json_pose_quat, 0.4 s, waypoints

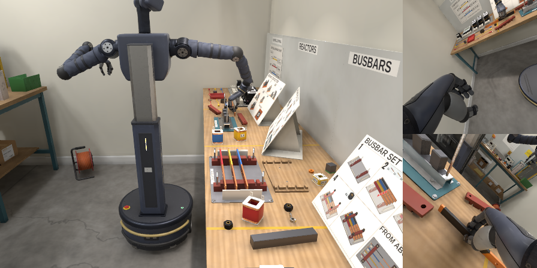R 257 -566 869, 0 0 -100, -17 98 0, 2, tips 15 38 124, 21 56 125, 4 54 124, -13 50 122, -27 51 109. L 370 369 1122, 0 0 -100, -54 84 0, 24, tips 15 -27 124, 21 -66 125, 4 -66 125, -12 -67 121, -28 -69 109. Base. Camera -1796 -369 1464, 93 2 -36, 2 -100 -1
{"right": {"position": [0.257, -0.566, 0.869], "rotation": [0.002, -0.087, 0.996, -0.002], "gripper": 0.002, "thumb": [0.015, 0.038, 0.124], "index": [0.021, 0.056, 0.125], "middle": [0.004, 0.054, 0.124], "ring": [-0.013, 0.050, 0.122], "little": [-0.027, 0.051, 0.109]}, "left": {"position": [0.370, 0.369, 1.122], "rotation": [0.001, 0.284, -0.959, 0.000], "gripper": 0.024, "thumb": [0.015, -0.027, 0.124], "index": [0.021, -0.066, 0.125], "middle": [0.004, -0.066, 0.125], "ring": [-0.012, -0.067, 0.121], "little": [-0.028, -0.069, 0.109]}, "base": [0.000, 0.000, 0.000]}

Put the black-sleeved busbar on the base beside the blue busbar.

{"right": {"position": [0.245, -0.566, 0.870], "rotation": [0.001, -0.088, 0.996, -0.002], "gripper": 0.000, "thumb": [0.015, 0.045, 0.122], "index": [0.021, 0.052, 0.124], "middle": [0.004, 0.052, 0.123], "ring": [-0.012, 0.048, 0.121]}, "left": {"position": [0.370, 0.370, 1.122], "thumb": [0.015, -0.028, 0.124], "ring": [-0.012, -0.068, 0.122]}}
